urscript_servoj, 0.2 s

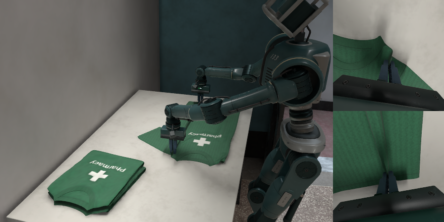R joints 33 42 -14 53 43 -87 -102, 477 -528 815, 0 -1 -100, 100 -7 0, 4. L joints 69 13 -97 60 -102 70 -45, 530 79 815, -1 0 -100, 100 -8 -1, 5. Torso joints 463. Base. Camera 256 1462 1658, 20 -89 -41, -98 -21 -1
servoj([0.5788, 0.7409, -0.2460, 0.9224, 0.7429, -1.5098, -1.7725]) # right
rq_move(246) # right
servoj([1.2088, 0.2346, -1.6883, 1.0469, -1.7814, 1.2296, -0.7771]) # left
rq_move(243) # left
set_torso([0.463])
set_base([0.000, 0.000, 0.0000])

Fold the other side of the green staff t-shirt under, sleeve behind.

servoj([0.5756, 0.7395, -0.2464, 0.9183, 0.7426, -1.5036, -1.7742]) # right
rq_move(255) # right
servoj([1.2062, 0.2357, -1.6894, 1.0451, -1.7822, 1.2262, -0.7791]) # left
rq_move(239) # left
